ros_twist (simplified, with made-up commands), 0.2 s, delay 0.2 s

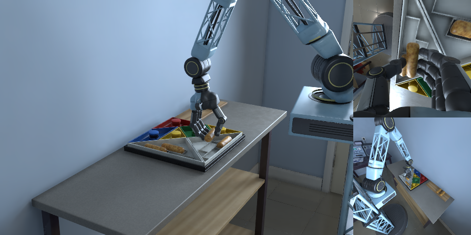R 500 68 91, -22 -1 -98, 98 0 -22, 27, tips 0 -26 176, 30 24 178, 0 24 178, -30 23 178. Camera -6 1749 805, 34 -87 -35, -93 -36 0

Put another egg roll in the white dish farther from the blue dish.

twist: {linear: {x: -0.029, y: 0.056, z: -0.006}, angular: {x: -0.01, y: 0.03, z: -0.20}}
gripper: {position: 0.012}
thumb: {thumb_x: 0.000, thumb_y: 0.000, thumb_z: 0.000}
index: {index_x: 0.000, index_y: 0.000, index_z: 0.000}
middle: {middle_x: 0.000, middle_y: 0.000, middle_z: 0.000}
ring: {ring_x: 0.000, ring_y: 0.000, ring_z: 0.000}
